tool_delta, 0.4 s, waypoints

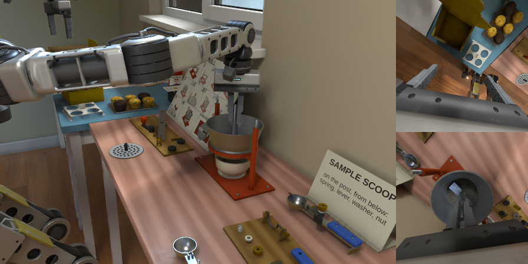R 99 326 861, 0 100 0, -100 0 10, 10. L -525 195 1404, 0 100 0, 74 0 -67, 110. Base. Camera 494, 0 39 92, 100 -1 0

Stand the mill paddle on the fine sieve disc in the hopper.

R500500490500500500511 L500500500500500500500 B500500500
